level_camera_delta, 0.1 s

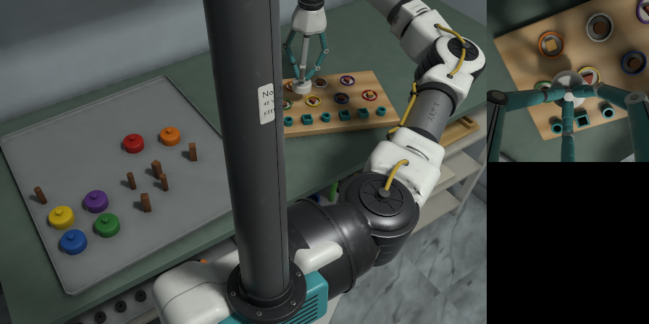R 151 734 965, 0 100 -1, 76 0 -65, 8, tips 0 -10 199, 10 6 199, -9 5 199. Base. Camera 836, 0 74 67, 100 0 0

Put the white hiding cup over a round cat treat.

R546510552501500499492t500509497i487491494m512493495 B500500500
